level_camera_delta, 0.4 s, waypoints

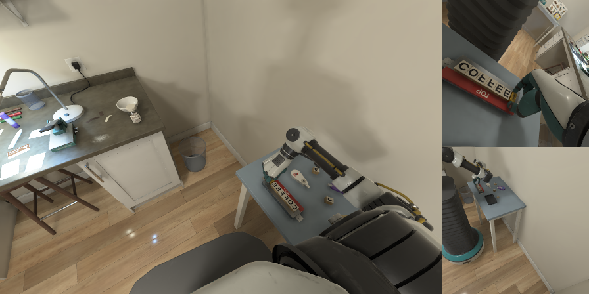R 212 646 355, 1 100 -1, -85 1 -52, 12, tips 15 28 124, 15 64 125, 6 45 63, -10 43 56, -22 42 51. Base. Head -23 50. Camera 1519, 0 77 64, 100 0 0

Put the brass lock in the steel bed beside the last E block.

R500500500500500500507t500496500i500505500m500500500r500500500l500500500 B500500500
